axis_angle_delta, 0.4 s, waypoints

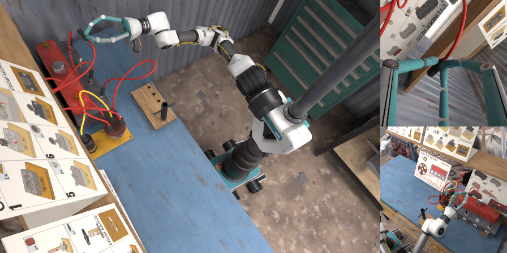R 575 -573 405, 98 4 19, -19 20 96, 9, tips 0 -18 198, 5 4 196, -7 5 197. Camera 664 140 1218, -29 -28 -91, -87 47 13

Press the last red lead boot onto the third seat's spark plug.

position: -0.1 -3.4 -3.6; rotation: 0.97 0.25 0.01 20.9; gripper: 1.4; thumb: 0.1 3.0 -1.2; index: -0.6 -1.9 -0.6; middle: 0.4 -1.8 -0.5
